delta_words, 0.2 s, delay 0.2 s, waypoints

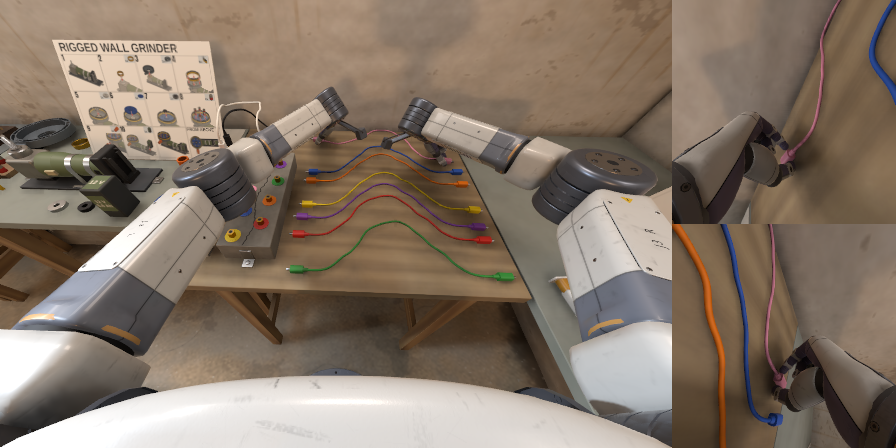R 328 412 582, 62 77 -16, 28 -2 96, 10, tips 15 29 124, 15 64 125, 6 44 74, -10 40 66, -21 39 60. L -53 409 693, -41 87 26, -28 15 -95, 9, tips 14 -30 124, 15 -64 125, 7 -44 74, -10 -40 66, -22 -39 60. Base. Head 0 52. Camera 426, 0 78 62, 100 0 0

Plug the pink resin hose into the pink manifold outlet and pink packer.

R down 2 tipaway 0 close 6t500504500i500495500m500500500r500500500l500500500 L down 3 tipright 1 close 7t501496500i500505500m500500500r500501499l500500499 B500500500 E499500
